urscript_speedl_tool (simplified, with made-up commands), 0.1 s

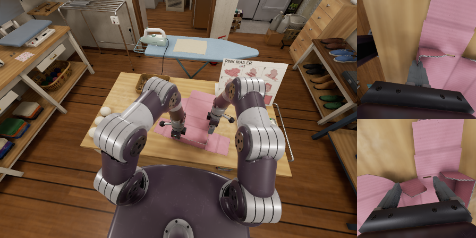R 211 780 445, -1 100 -3, -30 -3 -95, 83. L -4 788 375, 0 100 -2, 33 2 94, 2. Base. Camera 845, 0 84 54, 100 0 0

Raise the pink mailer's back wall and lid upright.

right: speedl(in_tool([-0.020, 0.086, -0.032, 0.00, 0.00, 0.00]), a=5)
right: rq_move(32)
left: speedl(in_tool([0.000, 0.000, 0.000, 0.00, 0.00, 0.00]), a=5)
left: rq_move(254)
set_base([0.000, 0.000, 0.00])
